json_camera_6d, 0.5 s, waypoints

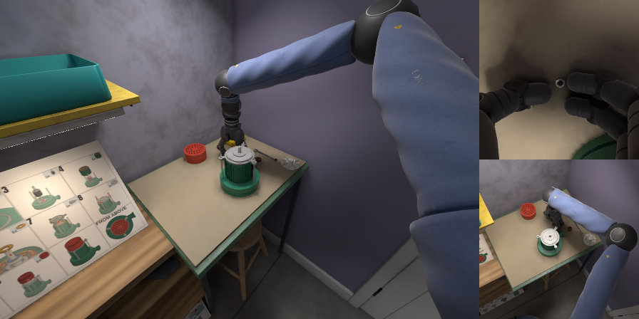R -32 -4 882, 0 80 59, 90 26 -36, 14, tips 0 -19 158, 15 18 160, -15 17 160. Base. Head -8 36. Camera 536, 0 -80 -60
{"arm": {"position": [-0.032, -0.004, 0.882], "rotation": [0.444, -0.534, 0.719, 0.896, 0.262, -0.359], "gripper": 0.014, "thumb": [0.000, -0.019, 0.158], "index": [0.015, 0.018, 0.160], "middle": [-0.015, 0.017, 0.160]}, "base": [0.000, 0.000, 0.000], "head": [-0.147, 0.632]}

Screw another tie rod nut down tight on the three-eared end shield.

{"arm": {"position": [-0.032, -0.002, 0.883], "rotation": [0.439, -0.537, 0.721, 0.899, 0.254, -0.357], "gripper": 0.001, "thumb": [0.000, -0.012, 0.158], "index": [0.015, 0.011, 0.160], "middle": [-0.015, 0.009, 0.160]}, "base": [0.000, 0.000, 0.000], "head": [-0.145, 0.632]}
